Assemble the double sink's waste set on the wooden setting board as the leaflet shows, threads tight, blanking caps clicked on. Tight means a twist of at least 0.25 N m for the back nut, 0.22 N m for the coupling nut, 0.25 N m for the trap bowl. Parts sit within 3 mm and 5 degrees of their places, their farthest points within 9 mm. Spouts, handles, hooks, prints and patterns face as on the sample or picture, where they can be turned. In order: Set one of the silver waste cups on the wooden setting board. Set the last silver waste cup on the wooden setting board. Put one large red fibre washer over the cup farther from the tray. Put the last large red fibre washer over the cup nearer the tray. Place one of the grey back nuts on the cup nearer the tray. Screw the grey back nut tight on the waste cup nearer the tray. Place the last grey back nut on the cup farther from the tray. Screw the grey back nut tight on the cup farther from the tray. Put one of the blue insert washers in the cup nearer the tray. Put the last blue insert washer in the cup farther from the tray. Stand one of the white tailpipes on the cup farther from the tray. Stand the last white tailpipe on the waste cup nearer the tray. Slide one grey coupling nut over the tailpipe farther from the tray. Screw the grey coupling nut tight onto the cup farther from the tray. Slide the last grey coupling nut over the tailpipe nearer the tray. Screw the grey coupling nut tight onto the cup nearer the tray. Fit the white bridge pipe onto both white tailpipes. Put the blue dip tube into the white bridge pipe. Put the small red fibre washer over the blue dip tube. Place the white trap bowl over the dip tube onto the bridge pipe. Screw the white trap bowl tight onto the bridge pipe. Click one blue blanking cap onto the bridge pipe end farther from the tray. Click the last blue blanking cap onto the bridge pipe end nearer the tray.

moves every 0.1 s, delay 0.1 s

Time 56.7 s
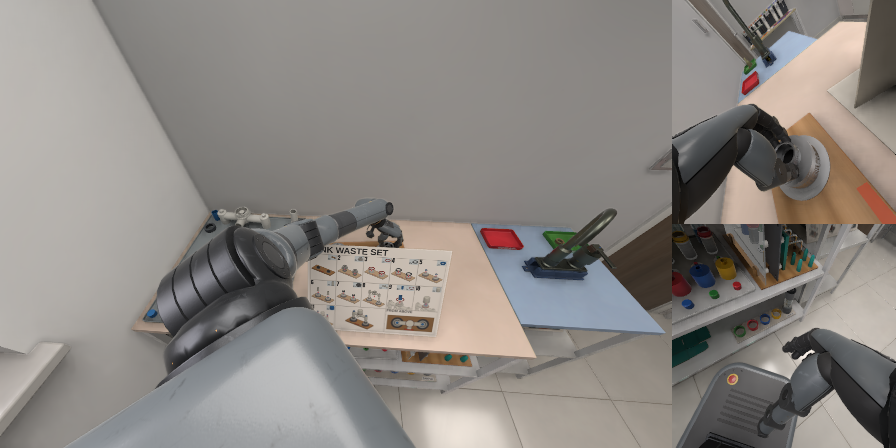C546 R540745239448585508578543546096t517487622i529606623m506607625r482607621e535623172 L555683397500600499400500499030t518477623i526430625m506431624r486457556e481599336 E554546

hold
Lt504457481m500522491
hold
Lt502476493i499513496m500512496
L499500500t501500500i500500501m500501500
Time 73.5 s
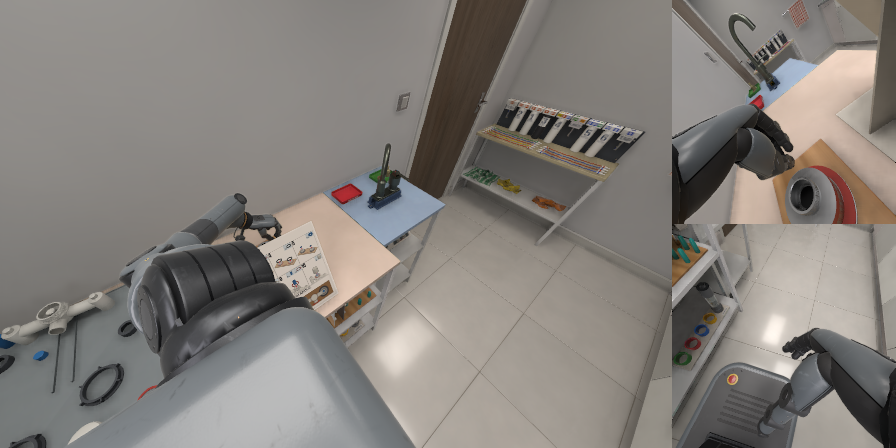C546 R540745239448585508578543546096t517487622i529606623m506607625r482607621e535623172 L437675402512599507419514442004t517463624i524443625m506443624r487460567e419592309 E554546

hold
L503488501500499500500t500503500i500498500m500497500e492491498
L506475504500497500500t500504500i500496500m500496500
L512464508500494500500t500504500m500496500
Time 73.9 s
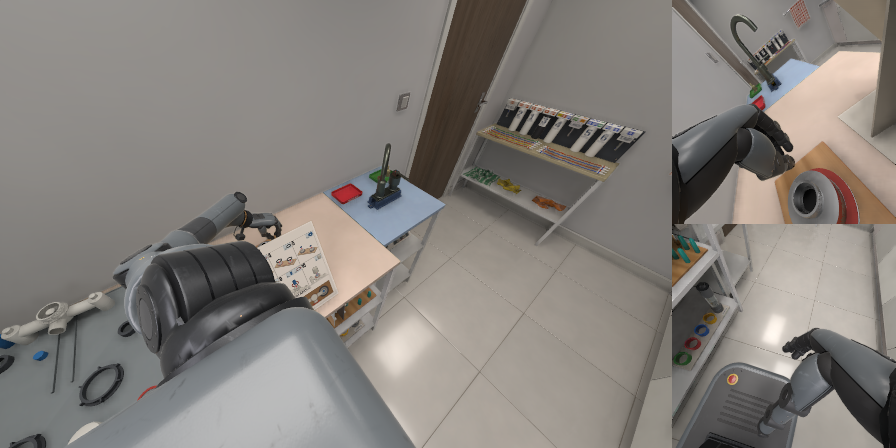C546 R540745239448585508578543546096t517487622i529606623m506607625r482607621e535623171 L438669403512599507421514441008t517465624i525441625m506441624r487460567e416588308 E554546

L517458511500492500500
L521454513500491500500
L522454513500491500500e487466503
L521455512500491500500e489465506
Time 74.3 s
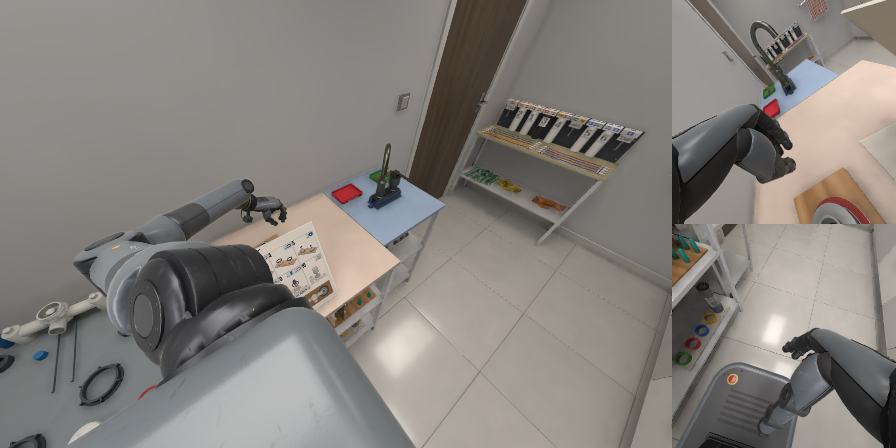C546 R540745239448585508578543546096t517487622i529606623m506607625r482607621e535623172 L446650409510599509429514431012t516467624i525439625m506439624r487460567e409576307 E554546

L519459511500492499500e493470507
L516466509500493499500e496480504
L512472508500495500500e499494501
L508481506500496500500e500501499
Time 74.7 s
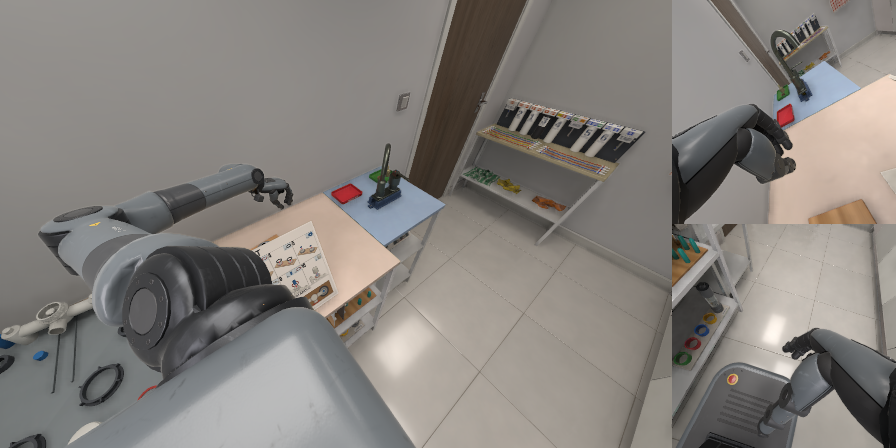C546 R540745239448585508578543546096t517487622i529606623m506607625r482607621e535623172 L453635413510599509436513424012t516467624i525439625m506439624r487460567e407567309 E554546

L506488504e500499500
L503495502500499500500
hold
hold
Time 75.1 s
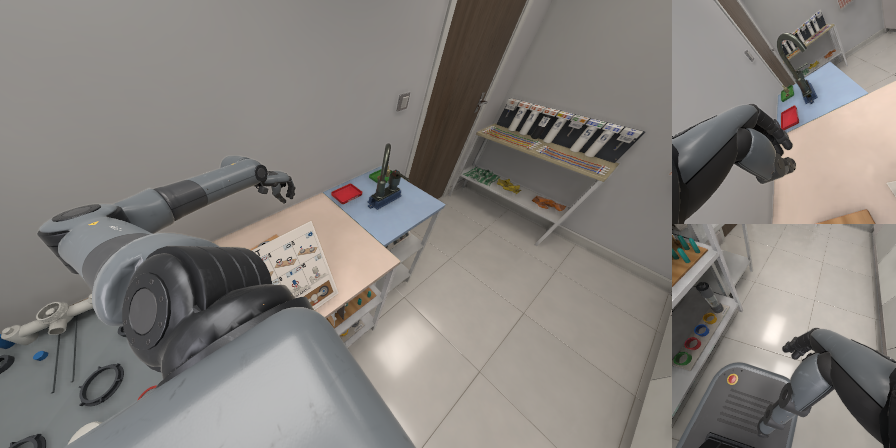C546 R540745239448585508578543546096t517487622i529606623m506607625r482607621e535623172 L455632414510599510438514423012t516467624i525439625m506439624r487460567e407566309 E554546

hold
B496500500
B486500500
B472500500
B458500500
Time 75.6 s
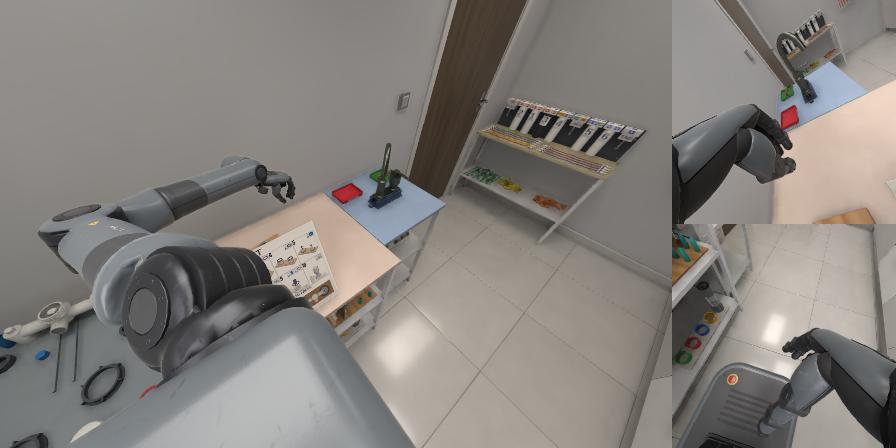C546 R539745238448585508577544546096t517487622i529606623m506607625r482607621e531623169 L454632414509599509438513423012t516467624i525439625m506439624r487460567e404566307 E554546

B448500500
B442500500
L498499498 B442500500
B446500500
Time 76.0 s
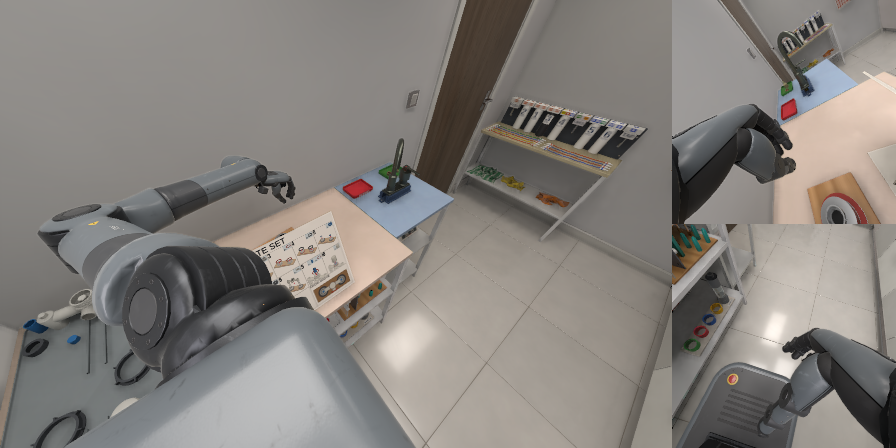C546 R540745239448585508578543546096t517487622i529606623m506607625r482607621e533623170 L455632414510599510438514423012t516467624i525439625m506439624r487460567e406567308 E554546

B454500500
B466500500
B481500500
B494500502
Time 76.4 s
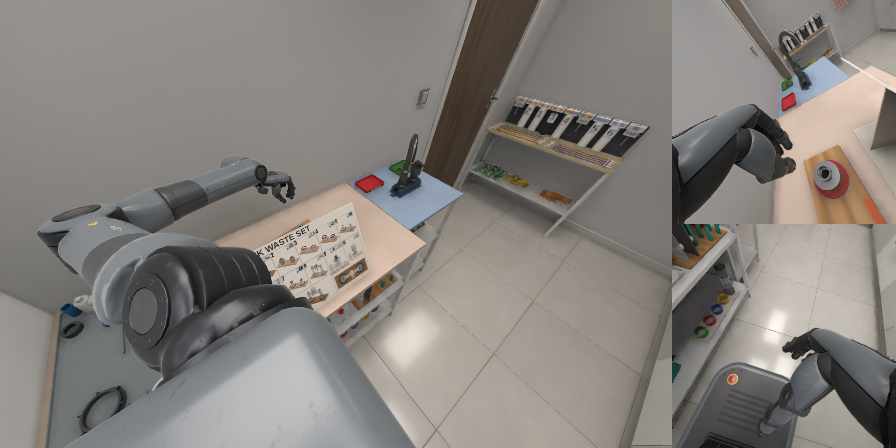C546 R541745240448585509578543546096t517487622i529606623m506607625r482607621e536623172 L455632414510599510438514423012t516467624i525439625m506439624r487460567e408567310 E554546

B501500509
B502500519
L500500501 B500500531
L495499498 B500500542
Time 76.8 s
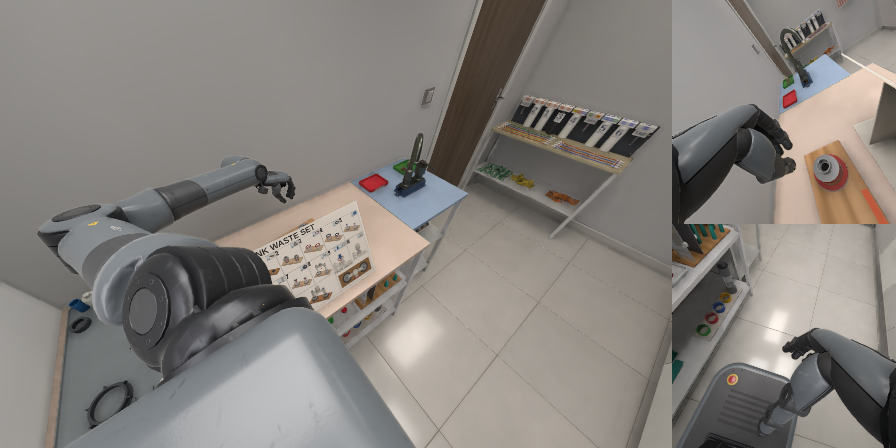C546 R539745239448585508578543546096t517487622i529606623m506607625r482607621e534623171 L454632414509599510438513423012t516467624i525439625m506439624r487460567e405566307 E554546

L494499497 B500500552
B500500559
B499500565
L502500501 B500500571
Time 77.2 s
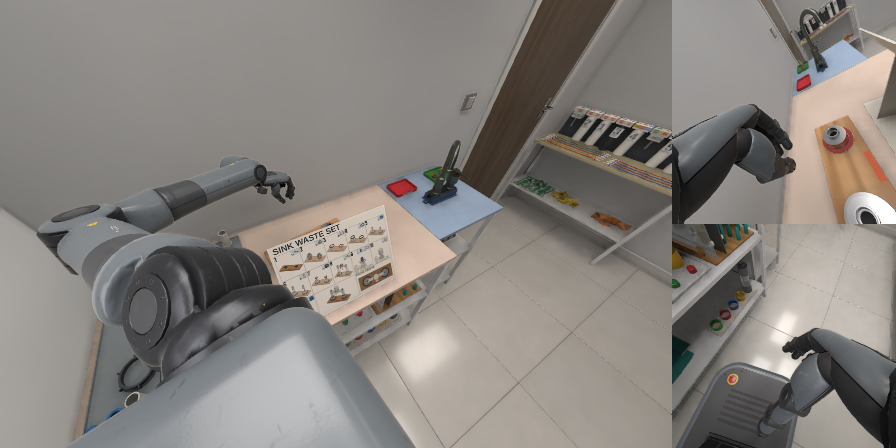C546 R540745239448585508578543546096t517487622i529606623m506607625r482607621e537623173 L454632414510599510438514423012t516467624i525439625m506439624r487460567e406567307 E554546

R500500501 B500500575
L498500499 B500500579
L498500499 B500500581
B500500581
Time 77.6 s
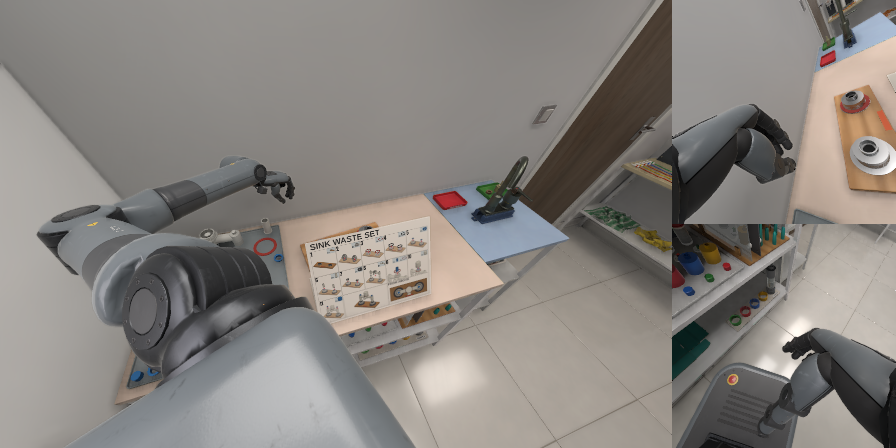C546 R540745239448585508578543546096t517487622i529606623m506607625r482607621e536623173 L454632414510599510438514423012t516467624i525439625m506439624r487460567e405567306 E554546

L500499499500499500500 B500500579
L501499500 B500500576
B500500572
B500500566
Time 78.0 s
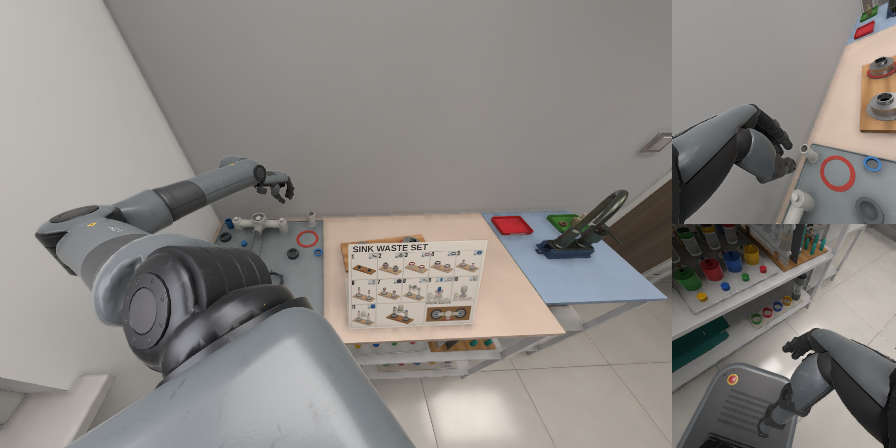C546 R540745239448585508578543546096t517487622i529606623m506607625r482607621e536623173 L454632414510599510439514422012t516467624i525439625m506439624r487460567e405567307 E554546

B500500559
L501500500 B500500551
B500500541
R501500499 L502499499 B500500532
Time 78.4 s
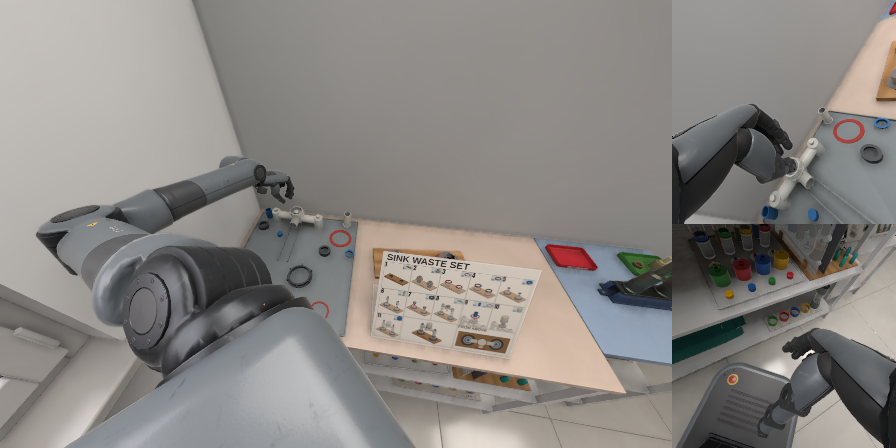C546 R540745239448585508578543546096t517487622i529606623m506607625r482607621e536623172 L454632414510599510439514422012t516467624i525439625m506439624r487460567e406567308 E554546

L502499500 B500500521
L502500500500501500500 B500500511
L502500500
hold
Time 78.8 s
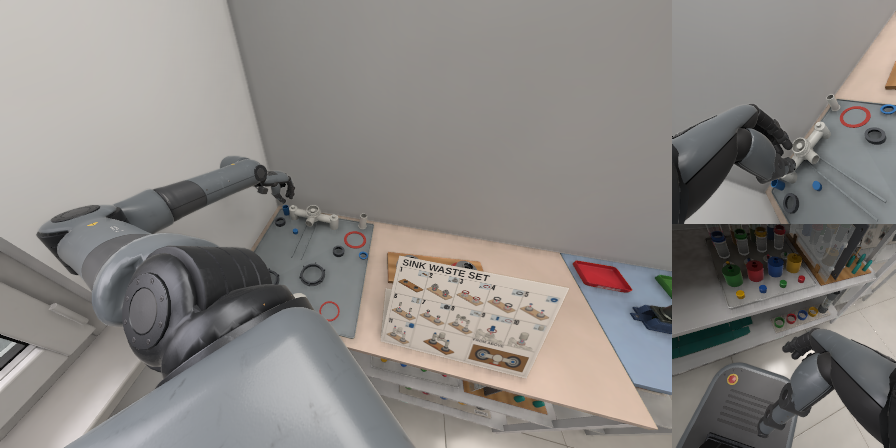C546 R540745239448585508578543546096t517487622i529606623m506607625r482607621e535623172 L454632414510599510438514423012t516467624i525439625m506439624r487460567e407567309 E554546

hold
L500500500
hold
hold
hold
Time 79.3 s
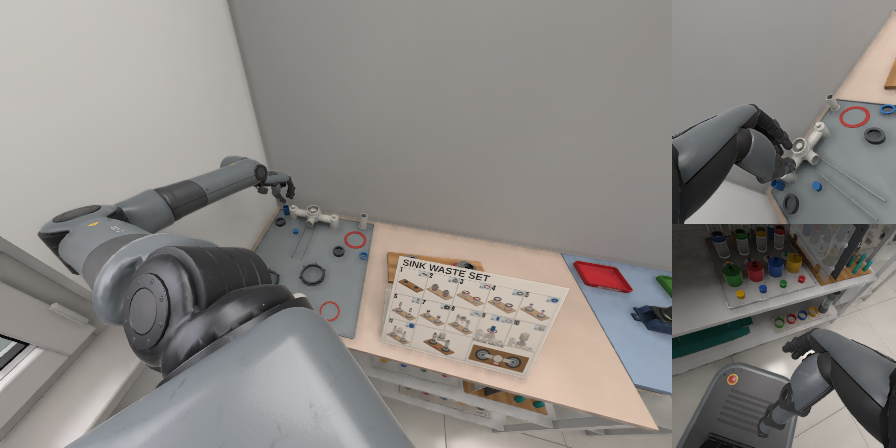C546 R540745239448585508578543546096t517487622i529606623m506607625r482607621e535623172 L455632414510599510438514423012t516467624i525439625m506439624r487460567e407567309 E554546

R500503500e500503500 L500503500e500503500
R500508500e500508500 L500508500e500508500
R500514500e500514500 L500514500e500514500
R500519500e500519500 L500519500e500519500
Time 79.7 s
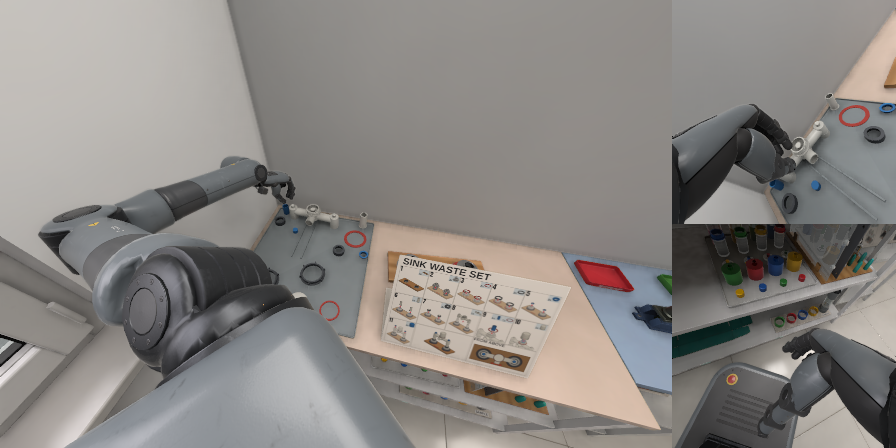C546 R540745239448585508578543546096t517487622i529606623m506607625r482607621e535623172 L454632414510599510438514423012t516467624i525439625m506439624r487460567e407567310 E554546

R500523500e502522502 L500523500e500522500
R500525500e505522504 L500525500e501523500
R500525500e505521504 L500524500e501522500
R500523500e502521502 L500522500e500521500
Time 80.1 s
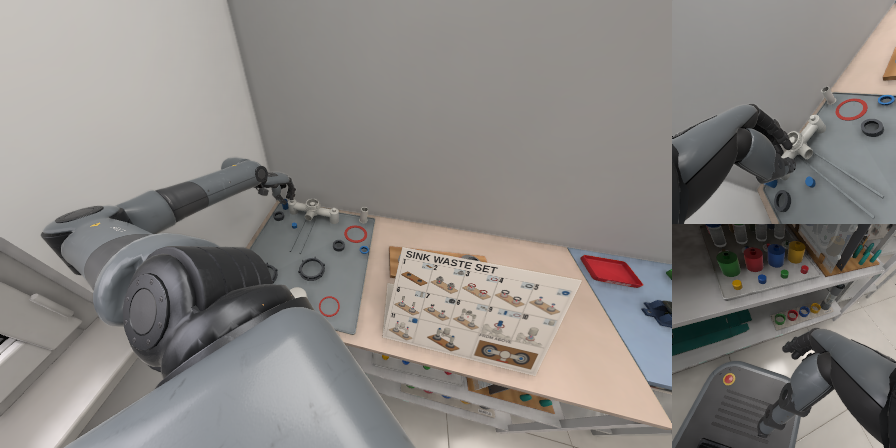C546 R540747239448585508578543546096t517487622i529606623m506607625r482607621e537624173 L454634414510599510438514423012t516467624i525439625m506439624r487460567e408568310 E554546

R500520500e499521500 L500520500e500521500
R500519500e498520498 L500519499e500520500
R500520500e499521499 L500519499e500520500
R501521500e500521500 L500520500e500521500
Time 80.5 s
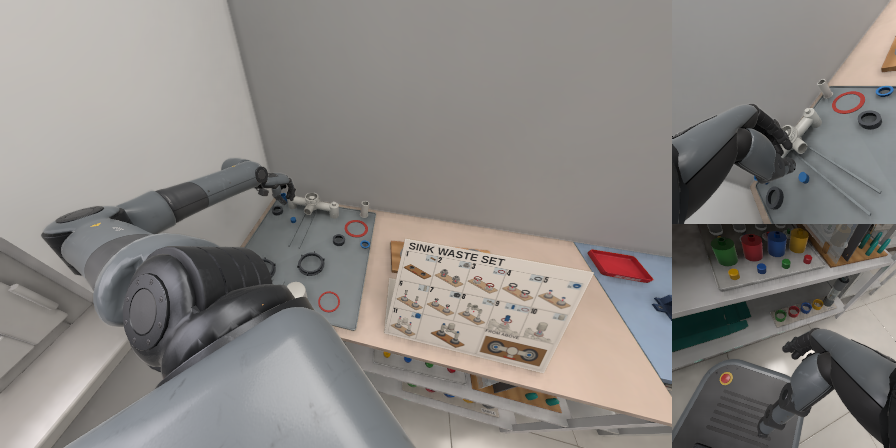C546 R540746239448585508578543546096t517487622i529606623m506607625r482607621e537623173 L455634414510599510438514423012t516467624i525439625m506439624r487460567e408567310 E554546

R500521500e500521500 L500522500e500522500
R500521500e500521500 L500522500e500521500
R500519500e499520499 L500519500e500520500
R500519500e499520499 L500519500e500520500
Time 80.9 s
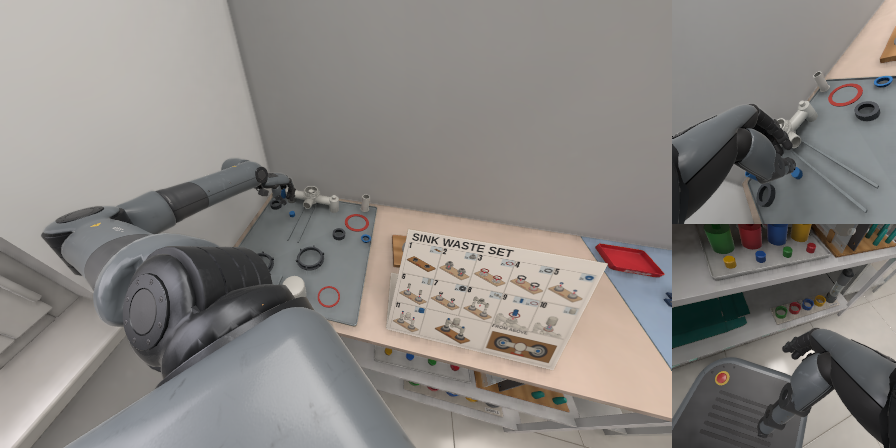C546 R540746239448585508578543546096t517487622i529606623m506607625r482607621e537623173 L454634414510599510438514423012t516467624i525439625m506439624r487460567e408568309 E554546

R500520499e499520499 L500519500e500520500
R500521499e500521500 L500520500e500520500
R500521500e500521500 L500520500e500521500
R500520501e500521500 L500520500e500521500
